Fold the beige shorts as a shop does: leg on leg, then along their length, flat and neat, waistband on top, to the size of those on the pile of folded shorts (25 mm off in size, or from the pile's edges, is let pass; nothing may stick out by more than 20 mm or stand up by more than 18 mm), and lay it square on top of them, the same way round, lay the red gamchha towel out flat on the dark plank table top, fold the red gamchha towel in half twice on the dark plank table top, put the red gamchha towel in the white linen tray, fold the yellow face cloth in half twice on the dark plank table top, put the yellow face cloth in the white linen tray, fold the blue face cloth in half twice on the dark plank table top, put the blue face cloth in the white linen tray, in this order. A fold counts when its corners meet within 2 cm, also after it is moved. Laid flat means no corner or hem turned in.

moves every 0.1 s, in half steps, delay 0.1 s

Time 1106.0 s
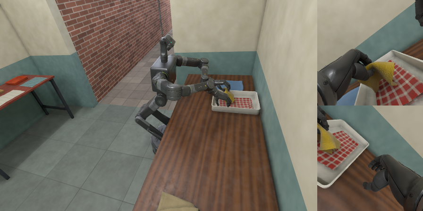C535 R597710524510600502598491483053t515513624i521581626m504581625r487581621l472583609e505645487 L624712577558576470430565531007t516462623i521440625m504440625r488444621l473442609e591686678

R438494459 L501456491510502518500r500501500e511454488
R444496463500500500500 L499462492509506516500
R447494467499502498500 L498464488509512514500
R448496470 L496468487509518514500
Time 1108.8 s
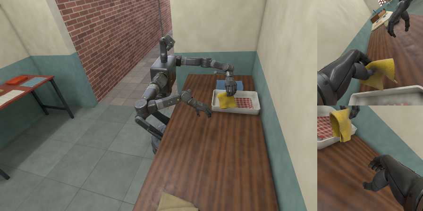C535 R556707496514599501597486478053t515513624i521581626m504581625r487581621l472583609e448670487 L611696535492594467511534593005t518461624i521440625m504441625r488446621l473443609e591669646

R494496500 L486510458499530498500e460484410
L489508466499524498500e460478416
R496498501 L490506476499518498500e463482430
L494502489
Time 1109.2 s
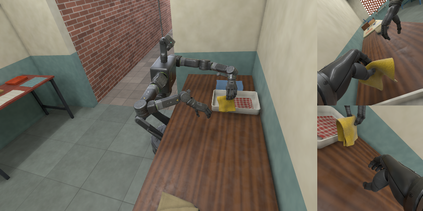C535 R555707495514599501597486478053t515513624i521581626m504581625r487581621l472583609e447671487 L608698527486594469528534590005t519461624i521440625m504441625r488446621l473444609e584667629

hold
L501498504500500500500
hold
hold
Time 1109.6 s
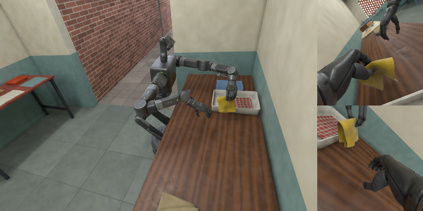C535 R555707495514599501597486478053t515513624i521581626m504581625r487581621l472583609e447671487 L608699526486594469531534589005t519461624i521440625m504442625r488446621l473444609e582666625

hold
L497496503
hold
R497496505
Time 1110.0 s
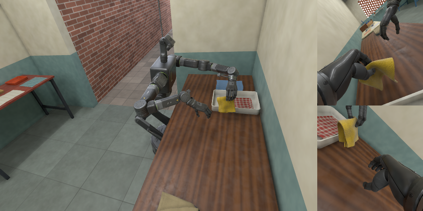C535 R555707495514599501597486478053t515513624i521581626m504581625r487581621l472583609e447671487 L607698525486594469531534589005t519461624i521440625m504442625r488446621l473444609e581666624

hold
hold
hold
hold
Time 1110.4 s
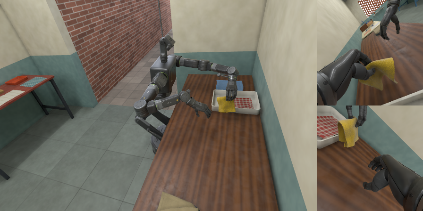C535 R555707496514599501597486478053t515513624i521581626m504581625r487581621l472583609e447671487 L608698526486594469531534589005t519461624i521440625m504442625r488446621l473444609e581666624

hold
hold
L499510504
L501522508498500501500e504508505
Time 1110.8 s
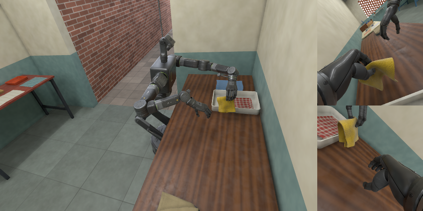C535 R555707496514599501597486478053t515513624i521581626m504581625r487581621l472583609e447671487 L608698526486594469531534589005t519461624i521440625m504442625r488446621l473444609e581666624

L503536516496500501500
L505542523494500502500
L508540531492500502500
L510528537492500502500
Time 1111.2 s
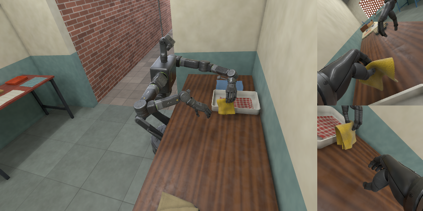C535 R555707496514599501597486478053t515513624i521581626m504581625r487581621l472583609e447671487 L609706528485593467530536588005t519461624i521440625m504442625r488446621l473444609e583670628

L512518544490500503500
L513514553489502504500
L515512554485500505500
L515510552483500506500
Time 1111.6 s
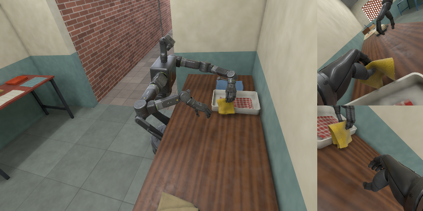C535 R555707496514599501597486478053t515513624i521581626m504581625r487581621l472583609e447671487 L611710537483590460530543585005t519461624i521440625m504441625r488446621l473444609e588677638

L513508546481500506500
L512508544481502506500
L511510541482502508500
L510512539482500508500m500505498
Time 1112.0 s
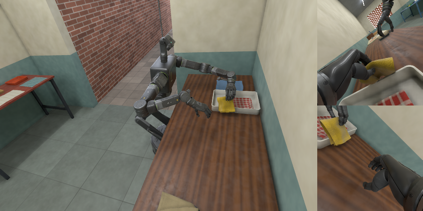C535 R555707496514599501597486478053t515513624i521581626m504581625r487581621l472583609e447671487 L614712545479584450528555579005t519460624i521439625m504441625r488446621l473444609e589685649

L509514535481500506500
L509518533481500506500
L509522533481500506500
L509526535481500506500
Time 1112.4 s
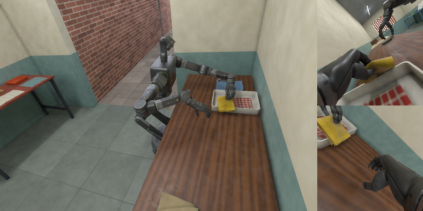C535 R555707496514599501597486478053t515513624i521581626m504581625r487581621l472583609e447671487 L616715551475576439525565572005t519460624i521439625m504441625r488446622l473444609e588693655

L509530535481500506500i500510497
L509536535483500506500e488528508
L507534529487500504500e491522505
L505526523490500503500
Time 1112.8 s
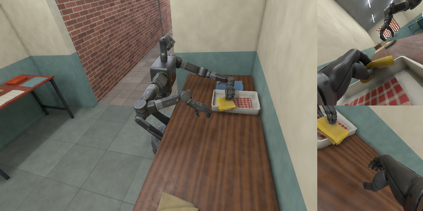C535 R555707496514599501597486478053t515513624i521581626m504581625r487581621l472583609e447671487 L618722557473567431522574563005t519460624i521439626m504441625r488446622l473444609e585700657

L502514512
L500504506
hold
hold
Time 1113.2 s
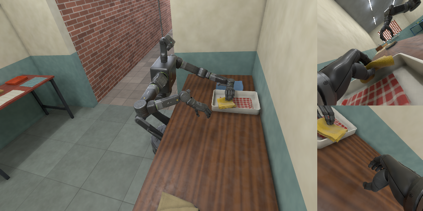C535 R555707496514599501597486478053t515513624i521581626m504581625r487581621l472583609e447671488 L618724559472564429521577561005t519460624i521439626m504441625r488446622l473444609e584702658

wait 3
L503506510502504499500
L508514518504508499500
L514522529508514498500
L517526534511516496500
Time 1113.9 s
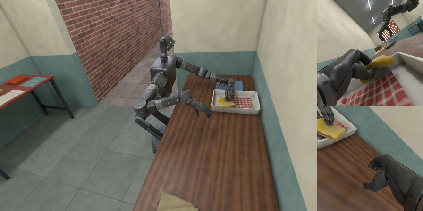C535 R555707496514599501597486478053t515513624i521581626m504581625r487581621l472583609e447671488 L619726560471565430523576561005t519460624i521439626m504441625r488446622l473444609e584701656

L515524533511514496500
L514518529511510494500
L509514527511510494500e494448424
L511508534513508494500r500501500e501462458
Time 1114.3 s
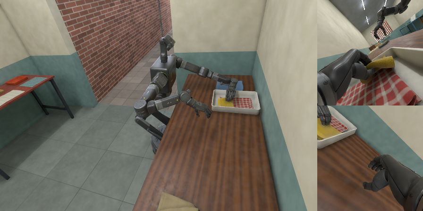C535 R555707495514599501597486478053t515513624i521581626m504581625r487581621l472583609e447671488 L622731567467571438530571564005t519460624i521439626m504441625r488446622l473444609e585694647

L512506542515504493500e510496532
L518502555518500490500e520518588
L515502560520500489500t498485494e518514587
L512498551518500490500e513502561
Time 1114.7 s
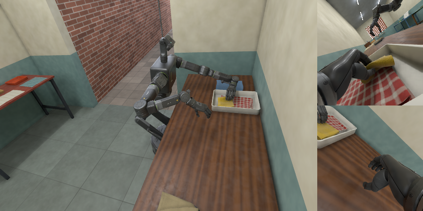C535 R555707495514599501597486478053t515513624i521581626m504581625r487581621l472583609e447671487 L625733574468578446535562570005t519461624i521440625m504442625r488446622l473444609e587692649

L507498535513500494500e510498539
L504496520508500498500e506496519
L503498510504500499500
hold
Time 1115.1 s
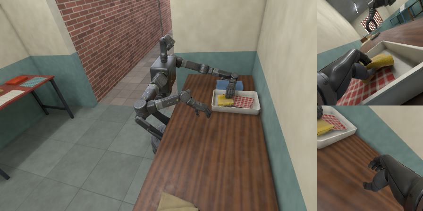C535 R555707496514599501597486478053t515513624i521581626m504581625r487581621l472583609e447671488 L627734582472584454538554575005t519461624i521440625m504442625r488446622l473444609e589692658

L499498503
hold
hold
hold
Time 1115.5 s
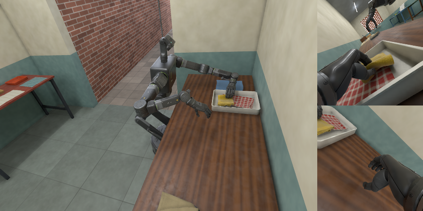C535 R555707496514599501597486478053t515513624i521581626m504581625r487581621l472583609e447671488 L628734583472585455538553576005t519461624i521440625m504442625r488446622l473444609e589692659

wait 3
R501498504 L496482495
R504498505 L493464485503500497500
R506498504 L489442474507500496500
R506496506m500501500r500501500l500501500 L486430464510498493500
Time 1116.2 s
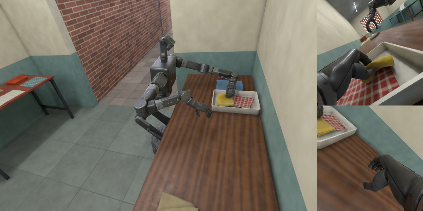C535 R555707496514599501597486478053t515513624i521581626m504581625r487581621l472583609e447671487 L627730580473586456539552576005t519461624i521440625m504442625r488446622l473444609e589691660

R507496508 L483424453514494491500
R509498510t500499500i500501500m500502500r500502500l500501500 L480424450518490490500
R514498510m500501500 L480424458518486492500
R519498515t500497500i500503500m500502500r500502500l500502500 L484424471518484492500e514444512
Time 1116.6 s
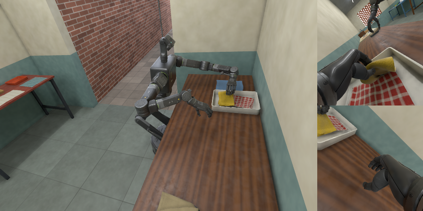C535 R557707497514599501597486478054t515512624i521581626m504582625r487582621l472584609e449669486 L624716571480591464538541583005t519461624i521440625m504442625r488447622l473444609e591685661

R530496522 L486424482519480494500
R539498529m500502500r500502500l500502500 L486424488517474494500
R545498534t501498500i500502500m500502500 L486436494513470496500
R547498535t501498500i500502500m500502500r500503500l500502500 L485450500511470496500
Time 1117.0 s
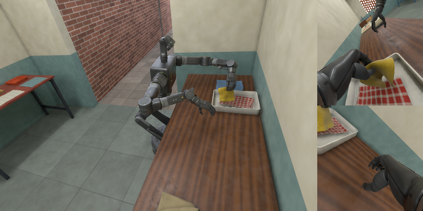C535 R564707501514599501597486478059t515510624i521584626m504584625r487584621l472587609e456665484 L622702568489596473526529592005t518461624i521440625m504442625r488447622l473444609e594674665

R547498535t500498500 L485464507510470497500
R546498533t500498500i500502500m500502500r500502500l500502500 L485474513508470498500
R546498531498502501500t500498500 L486484521506470500500e500464544
R546498531499502503500t500498500i500502500m500502500r501502500 L486486530504470501500
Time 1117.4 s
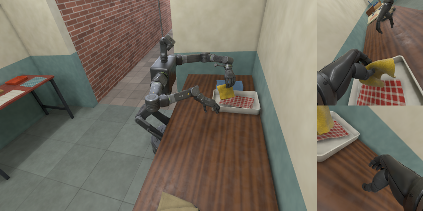C535 R573707507514599501597486478064t515508624i521586626m504586625r487587621l472589609e468657482 L619696569496597478507522597005t518461624i521440625m504442625r488447622l473444609e595667672

R546500531499502503500e570464503 L488486535504470501500
R548500533499502503500t500498500i500502500m500502500l500502499e573464506 L488486540504468501500
R548500531499502503500e573466510 L487488544504468501500
R548502531499502504500t500498500m500502500r500502500l500503499 L486492549505468503500
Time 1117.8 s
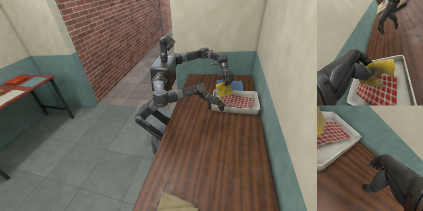C535 R583708513512599500597488477068t515506624i521588626m504588625r488588621l473588610e482650482 L617694576500598481486519597005t517461624i521440625m504442625r488447622l473444609e594659682

R548502533499504504500 L487492552505468503500
R551500534497504503500t500498500i500502499m500502500r500502500l500505498 L488490554505468503500
R550502537497504503500l500503499 L488492554505468503500
R550502537499502503500t500498500i500502500r500502500l500503499 L488496554503468501500
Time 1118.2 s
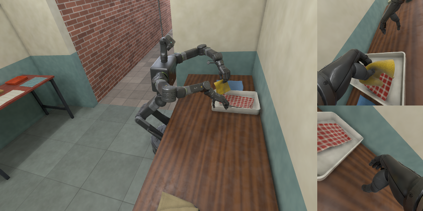C535 R593709519509600499596491474071t515504624i521590625m504590625r488590621l473590609e497646485 L615692586502599484465516592005t517461624i521440625m504442625r488447622l473444609e591654692

R550502537499504504500 L487496552503468501500
R550504538t500498500i500501500m500502500r500502500l500503499 L487496552503468501500
R549502541499504503500e568486535 L487498550503468501500
R550506543499504503500t500498500i500502500m500502500r500502500e569490539 L487498552503468501500
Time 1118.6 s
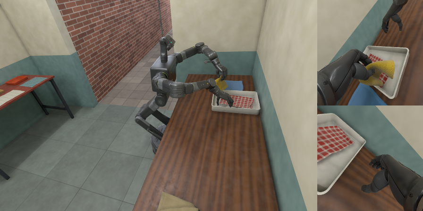C535 R603710526506600498596494472075t515502624i521591625m504592625r488592621l473594608e510643490 L613692596505599486446514583005t517461624i521440625m504441625r488447622l473444609e588651700

R550506543497504503500e568494541 L487498552501468502500
R550508545499504504500t500498500i500502500m500502500r500502500l500501499e567498544 L488498554501468504500
R551510547499506503500e565502546 L489500556503468503500
R550510549499506503500t500498500i500502500m500502500r500502500l499503499e565504551 L491498557503468501500
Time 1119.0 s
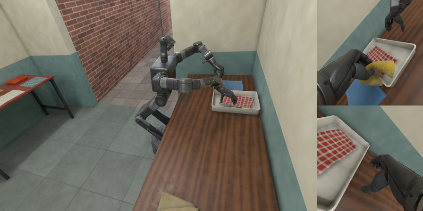C535 R613712535503600497595496470079t515500624i522594625m503594625r488595621l473593608e524642498 L611692607506599488429513569005t516461624i521440625m504441625r488446622l473444609e584651708

R550512551497506503500e564506555 L489500558503468501500e479494532
R552512550497506505500t500498500i499502500m501502500r500502500e563510558 L488502561503468503500e479494532
R553512552499506504500l500502499e560512563 L489500563503470503500
R550514551499506503500i500501500m500502500e556514564 L490502560503470503500
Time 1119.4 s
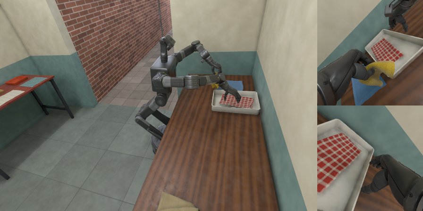C535 R623714544500600496594499466083t515498624i521596625m504596625r488597621l472597606e537643509 L610693618507599491415511552005t516461624i521440625m504441625r488446622l473444609e580649714

R541510543498504501500t500499500i500501500r500501500 L491500551503474501500
R529510531499504503500l500502499 L493502538503480501500
R515504514 L495498518501490502500
L496498506
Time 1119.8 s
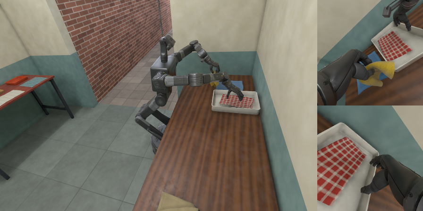C535 R631717552497600495593501463086t515496624i521597625m504597625r488598621l473596607e546646519 L609694628507599493408509538005t516461624i521440625m504441625r488446622l473444609e576650720

R497498499
hold
hold
hold
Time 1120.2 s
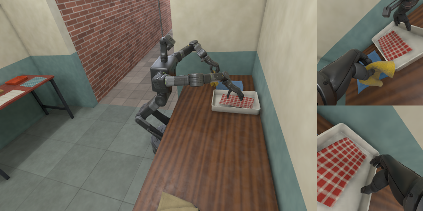C535 R631717553497600495593501462086t515496624i521597625m504597625r488598621l473596606e547646521 L608693628507600493408509538005t516461624i521440625m504441625r488446622l473444609e575650720

hold
R498498494 L498496494
hold
hold
